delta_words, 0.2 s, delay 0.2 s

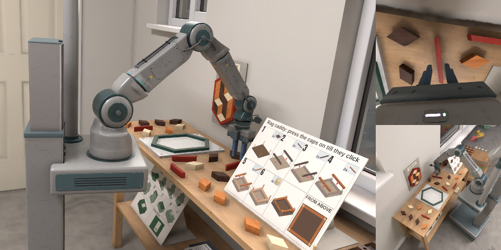R 256 531 1497, 0 100 1, 66 1 -75, 32. Base. Camera 585, 2 27 96, 100 -9 0

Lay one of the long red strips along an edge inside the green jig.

R right 3 down 12 near 2 ccw 1
